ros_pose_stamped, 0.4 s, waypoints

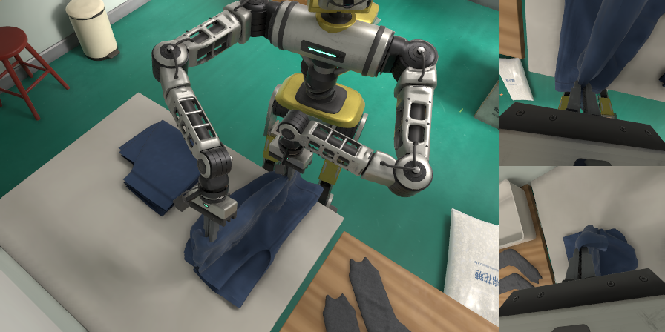R 598 -76 202, 40 11 -91, -19 -96 -20, 3. L 319 20 157, 1 4 -100, -19 -98 -5, 6. Base. Camera 904 156 1052, -52 -23 -82, -43 90 2
right_pose: {position: {x: 0.5980, y: -0.0764, z: 0.2019}, orientation: {x: -0.970, y: 0.115, z: -0.197, w: 0.080}}
right_gripper: {position: 0.0026}
left_pose: {position: {x: 0.3186, y: 0.0200, z: 0.1567}, orientation: {x: -0.995, y: 0.097, z: -0.005, w: 0.022}}
left_gripper: {position: 0.0061}
base: {forward: 0.0000, left: 0.0000, turn_left: 0.000}

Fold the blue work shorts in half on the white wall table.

right_pose: {position: {x: 0.6142, y: -0.0206, z: 0.2251}, orientation: {x: -0.961, y: 0.122, z: -0.227, w: 0.104}}
right_gripper: {position: 0.0000}
left_pose: {position: {x: 0.3291, y: 0.0563, z: 0.1736}, orientation: {x: -0.994, y: 0.099, z: -0.006, w: 0.034}}
left_gripper: {position: 0.0057}
base: {forward: -0.0001, left: 0.0000, turn_left: 0.000}
